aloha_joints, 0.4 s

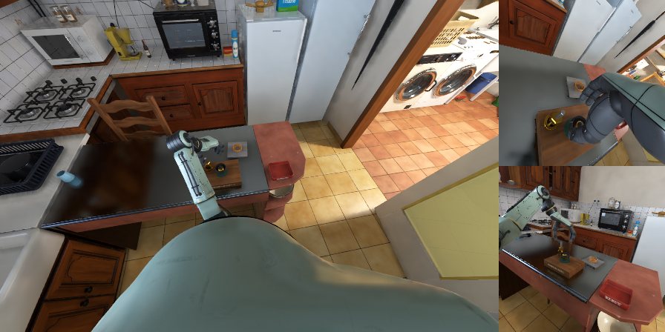R joints -15 24 101 -33 -102 48, 666 60 175, 0 0 -100, 70 -72 0, 70, tips 19 12 148, 27 102 150, 5 100 149, -16 101 146. Torso joints 723. Camera 100 -16 852, 55 -13 -82, -23 -97 0
[-0.270, 0.420, 1.755, -0.572, -1.785, 0.836, 0.61, 0.019, 0.012, 0.148, 0.027, 0.102, 0.150, 0.005, 0.100, 0.149, -0.016, 0.101, 0.146, 0.723]

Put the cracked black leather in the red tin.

[-0.219, 0.340, 1.779, -0.569, -1.746, 0.864, 0.62, 0.019, 0.011, 0.148, 0.027, 0.101, 0.150, 0.005, 0.102, 0.150, -0.016, 0.102, 0.146, 0.723]
